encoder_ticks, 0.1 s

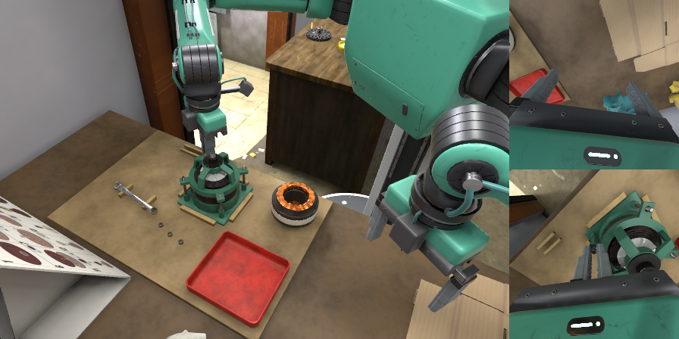R joints 93 30 -94 103 92 -87 71, 555 -83 918, 0 0 -100, -5 100 0, 9. L joints 98 75 -83 124 100 -101 50, 442 369 1014, 0 0 -100, 0 100 0, 110. Torso joints 572. Base. Camera 754 502 1446, -35 -63 -69, -89 46 2
3108,2387,973,3223,3094,1063,2851,9,3164,2906,1101,3460,3185,900,2614,110,572,0,0,2048

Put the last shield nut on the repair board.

3107,2386,974,3223,3094,1061,2738,8,3164,2906,1101,3460,3185,900,2614,110,572,0,0,2048
